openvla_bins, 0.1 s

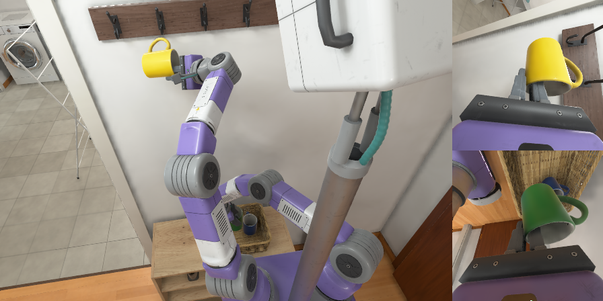R 51 327 1310, 48 57 66, -20 -66 72, 13. L -171 -237 887, -75 -13 65, -5 -97 -24, 14. Camera 1417, -4 -73 -68

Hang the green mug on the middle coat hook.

128 128 128 128 128 128 0 128 119 128 129 129 126 0
